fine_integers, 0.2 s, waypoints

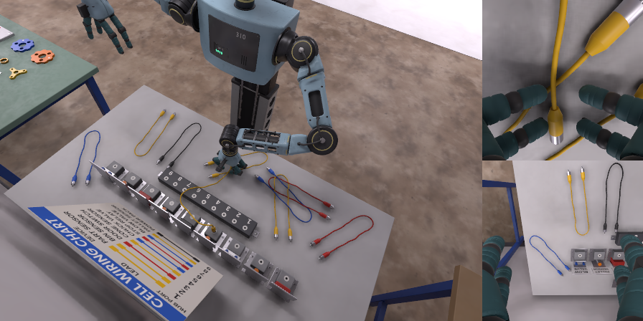R 353 -318 421, 0 0 -100, 0 100 0, 112, tips 19 -66 131, 19 66 131, -19 66 131, -19 -66 131. L 325 134 -4, -1 0 -100, 3 -100 0, 25, tips 19 21 109, 19 -21 109, -19 -21 109, -19 21 109. Base. Camera 807 419 930, -49 -24 -84, -52 85 6
35328,-31807,42057,-1,-31400,-24,11170,1858,-6585,13116,1857,6569,13121,-1857,6570,13121,-1857,-6569,13122,32538,13423,-352,-31390,-526,213,2537,1857,2098,10897,1857,-2059,10854,-1857,-2104,10911,-1857,2112,10901,0,0,0

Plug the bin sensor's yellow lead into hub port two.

35325,-31788,42059,-1,-31397,-19,11170,1858,-6583,13117,1857,6567,13123,-1857,6567,13122,-1857,-6567,13122,32557,13761,-620,-31407,-531,196,2570,1857,2170,10958,1857,-1980,10813,-1857,-2081,10852,-1857,2084,10879,-6,8,0
